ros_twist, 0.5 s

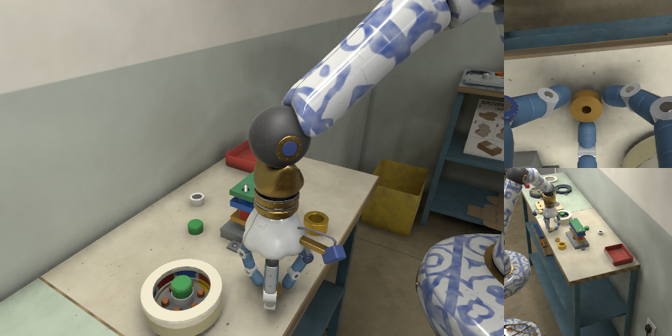R 423 264 17, 1 0 -100, 59 81 0, 34, tips 0 -26 146, 21 12 146, -22 12 146. Base. Camera 252 610 431, 46 -75 -47, -86 -52 0

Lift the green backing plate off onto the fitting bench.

twist: {linear: {x: 0.000, y: 0.000, z: 0.000}, angular: {x: 0.00, y: 0.00, z: 0.00}}
gripper: {position: 0.091}
thumb: {thumb_x: 0.000, thumb_y: -0.042, thumb_z: 0.002}
index: {index_x: 0.037, index_y: 0.022, index_z: 0.002}
middle: {middle_x: -0.037, middle_y: 0.022, middle_z: 0.002}
cmd_vel: {linear: {x: 0.000, y: 0.000}, angular: {z: 0.000}}
